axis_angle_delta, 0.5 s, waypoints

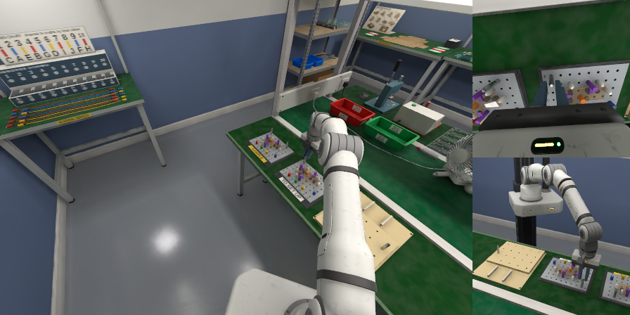R 797 44 826, -1 0 -100, -65 -76 1, 16. Base. Camera 1 175 1551, 66 22 -72, 31 -95 0

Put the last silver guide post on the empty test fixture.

position: -3.5 -3.1 2.3
base: 0.0 0.0 0.0
